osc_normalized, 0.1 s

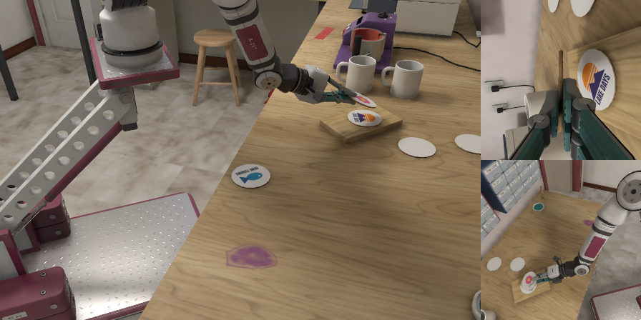R 735 -320 102, 92 -9 -39, -39 4 -92, 3. Camera 118 -1203 630, 27 77 -58, 94 -34 -2

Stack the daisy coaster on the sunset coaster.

[0.000, 0.000, 0.000, 0.000, 0.000, 0.000, 1.00]
